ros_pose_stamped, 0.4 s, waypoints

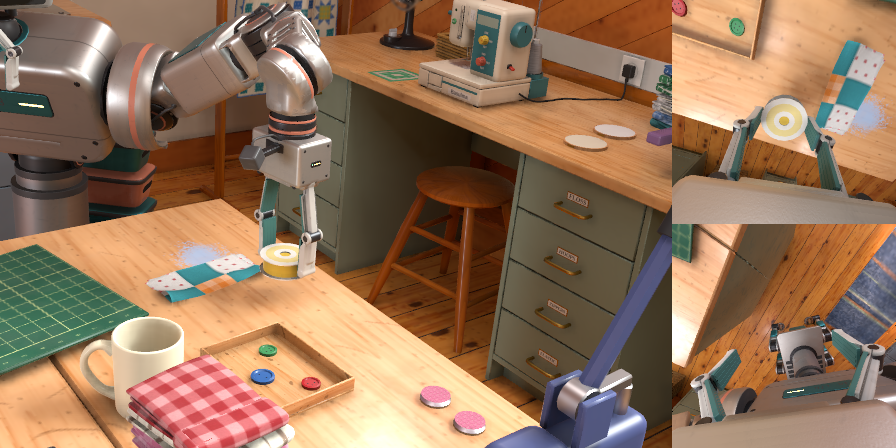R 414 61 194, 0 0 -100, 0 -100 0, 144. L 635 656 70, 0 0 -100, -59 -81 -1, 71. Camera 1769 878 630, -91 -12 -40, -16 98 7
right_pose: {position: {x: 0.4141, y: 0.0609, z: 0.1939}, orientation: {x: 1.000, y: 0.000, z: -0.001, w: 0.000}}
right_gripper: {position: 0.1439}
left_pose: {position: {x: 0.6354, y: 0.6559, z: 0.0698}, orientation: {x: -0.951, y: 0.310, z: -0.002, w: 0.003}}
left_gripper: {position: 0.0706}

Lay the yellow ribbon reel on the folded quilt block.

right_pose: {position: {x: 0.4142, y: 0.0611, z: 0.1937}, orientation: {x: 1.000, y: 0.000, z: -0.001, w: 0.000}}
right_gripper: {position: 0.1440}
left_pose: {position: {x: 0.6123, y: 0.5507, z: 0.0698}, orientation: {x: -0.952, y: 0.306, z: 0.000, w: 0.001}}
left_gripper: {position: 0.0662}
